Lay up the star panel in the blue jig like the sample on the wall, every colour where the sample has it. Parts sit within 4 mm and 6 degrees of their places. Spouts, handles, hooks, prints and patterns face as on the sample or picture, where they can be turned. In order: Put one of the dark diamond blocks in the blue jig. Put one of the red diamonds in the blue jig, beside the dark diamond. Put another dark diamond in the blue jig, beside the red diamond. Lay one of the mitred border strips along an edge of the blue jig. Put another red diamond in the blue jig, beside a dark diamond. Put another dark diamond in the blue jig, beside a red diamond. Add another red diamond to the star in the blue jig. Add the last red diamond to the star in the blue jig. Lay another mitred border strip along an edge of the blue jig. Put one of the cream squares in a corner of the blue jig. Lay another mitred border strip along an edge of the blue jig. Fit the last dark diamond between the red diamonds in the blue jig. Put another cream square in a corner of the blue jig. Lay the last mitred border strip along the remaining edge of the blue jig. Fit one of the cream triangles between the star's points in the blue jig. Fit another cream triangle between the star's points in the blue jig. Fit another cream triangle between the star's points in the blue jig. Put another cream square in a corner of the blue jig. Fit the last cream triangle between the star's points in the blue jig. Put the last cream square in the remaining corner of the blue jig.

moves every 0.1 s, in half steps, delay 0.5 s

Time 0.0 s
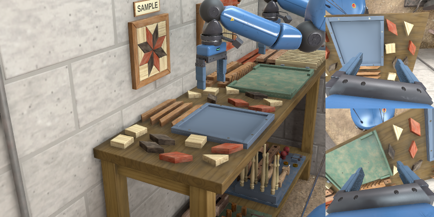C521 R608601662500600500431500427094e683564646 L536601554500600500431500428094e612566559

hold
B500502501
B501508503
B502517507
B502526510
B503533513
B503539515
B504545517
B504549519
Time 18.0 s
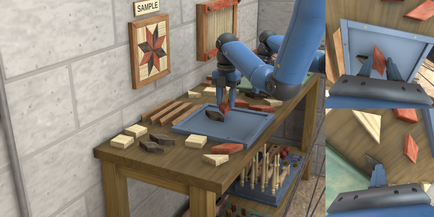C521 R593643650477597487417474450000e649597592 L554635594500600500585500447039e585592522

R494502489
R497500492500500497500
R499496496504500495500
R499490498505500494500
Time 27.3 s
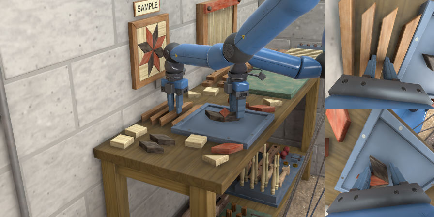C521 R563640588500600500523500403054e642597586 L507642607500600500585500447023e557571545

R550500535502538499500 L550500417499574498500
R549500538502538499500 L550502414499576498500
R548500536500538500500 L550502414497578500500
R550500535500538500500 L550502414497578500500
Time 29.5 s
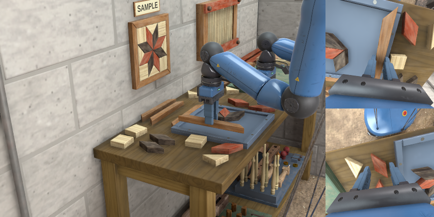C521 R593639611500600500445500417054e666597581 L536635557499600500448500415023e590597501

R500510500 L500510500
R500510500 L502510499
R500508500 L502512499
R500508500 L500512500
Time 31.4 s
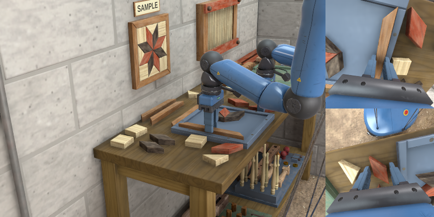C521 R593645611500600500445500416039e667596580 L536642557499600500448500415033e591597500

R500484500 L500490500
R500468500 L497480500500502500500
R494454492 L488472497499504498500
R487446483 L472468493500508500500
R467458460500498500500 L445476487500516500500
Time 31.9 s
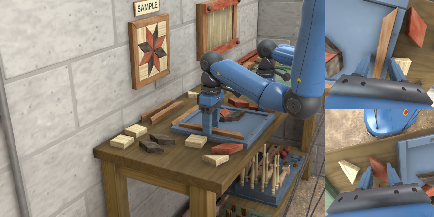C521 R593645611500600500445500416039e667596580 L536642557499600500448500415052e591597500

R446478436 L418486482500524500500
R432492421 L404494480500528500500
R425498412498498501500 L399500479500530500500
R426502410 L401504480500530500500
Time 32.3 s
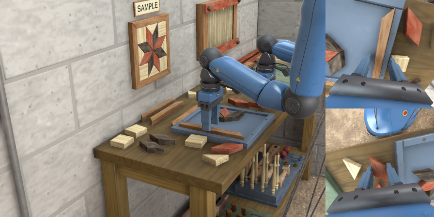C521 R592637609500600500445500416039e665597582 L534637556500600500446500416052e589597502

R434504417 L409506479500528500500
R447506435498498501500 L428510485500522500500
R463506455 L451514489498514501500
R479506476 L475512494500508503500
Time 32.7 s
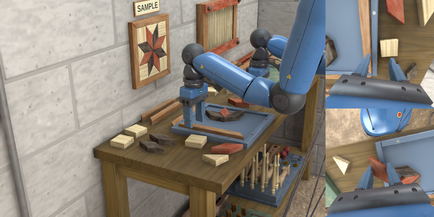C521 R578633592500600501447500415039e654598586 L513635552500600500429500430052e577594508

R494506492 L492508499
R499502498500500500500 L498504501
hold
hold
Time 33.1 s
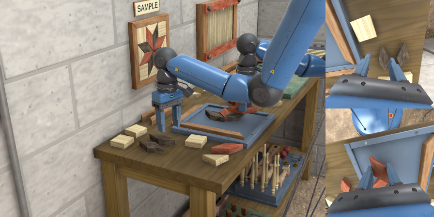C521 R567634579500600500448500415039e643597585 L498637549501600500419501442052e566591511

L500500500
hold
R502504499 L500504500
R502508499 L501508502
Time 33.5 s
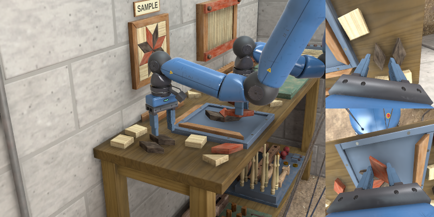C521 R565634577500600500448500415039e642597585 L496638548500600500417500444052e565590511

R502508499 L501510502
R502508499 L500510500
R502510499 L500510500
R500512500 L500508500
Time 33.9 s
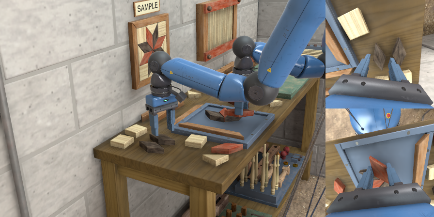C521 R565635576500600500448500415039e642597585 L496639548500600500417500444052e565590511

R500510500 L500508500
R501510502 L502508499
R501510502 L502508499
R500510500 L500510500
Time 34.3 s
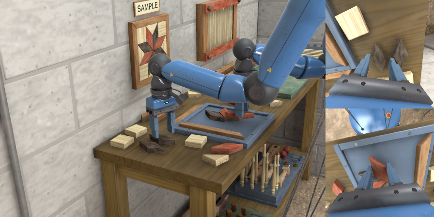C521 R566637576500600500448500415039e643597585 L496641549500600500417500444052e566590511

R500510500 L500510500
R500510500 L500508500
R500508500 L500506500
hold
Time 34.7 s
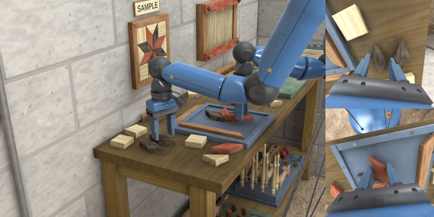C521 R565640577500600500448500415039e644597585 L496643548500600500417500444052e566591511

hold
R500498500500500500515 L500498500500500500482
hold
hold
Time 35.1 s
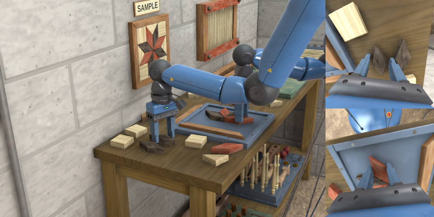C521 R565642577500600500448500415039e644597585 L496645548500600500417500444052e566591511

hold
hold
hold
hold
R500492500 L502486499
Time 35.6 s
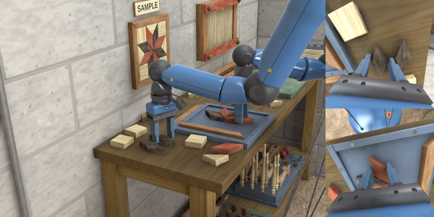C521 R565642577500600500448500415039e644597585 L495645548500600500417500444039e566591511

R501482502 L502470499
R503472513 L510454503500502500500
R502466529500498500500 L523446507500504500500
R505474556500494500500 L556458517499508498500
R509486584500490500500 L591476526499514498500
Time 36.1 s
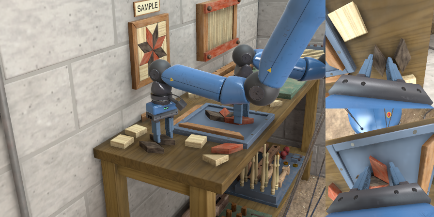C521 R565642577500600500448500415054e644597585 L496645548500600500417500444039e566591511

R509494601500490500500 L614490534500520500500
R510498608500490500500 L628498538500522500500
R511500610500488500500 L632500540499522498500
R510500608502488499500 L630502539500522497500
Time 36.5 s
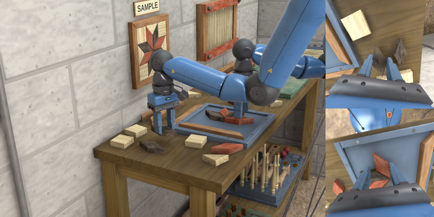C521 R565635581500600500449500414054e643597586 L499635550499600500416500445039e569592510

R507502605503490500500 L626504537502522499500
R508508600503490500500 L618504536502520499500
R506512581503492500500 L595506528500516497500
R504514558502494499500 L567508519500510497500
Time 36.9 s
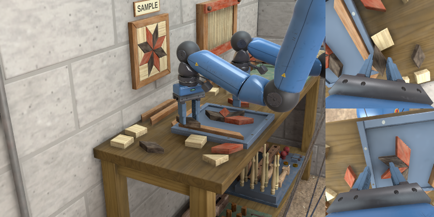C521 R568634604500600499456499410054e643597589 L525633557499600500409499458039e585596506

R502514532 L539506511502506499500
R500510513 L515506506
R500506503501500502500
L500500500
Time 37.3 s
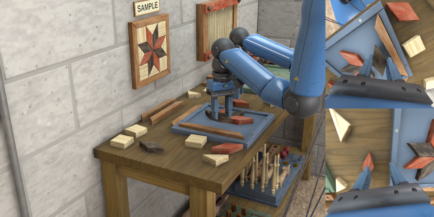C521 R570636628500600499464499407054e639596593 L554633565499600500403499474039e593597500

hold
hold
hold
R500504500 L500504500
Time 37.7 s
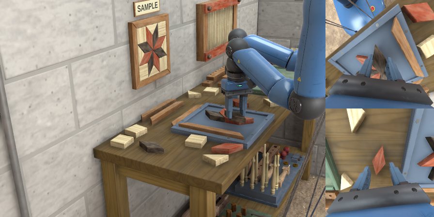C521 R570638632500600500465500406054e639596594 L559635567500600500403500477039e594597499

R500508500 L500508500
R500510500 L501510502
R500510500 L501510502
R502508499 L500510500
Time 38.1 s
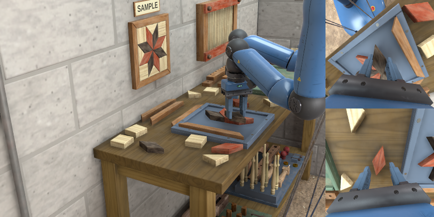C521 R570638632500600500465500406054e639596594 L559635567500600500403500477039e594597499

R502508499 L502510499
R500508500 L500510500
R500508500 L500510500
R500510500 L500510500
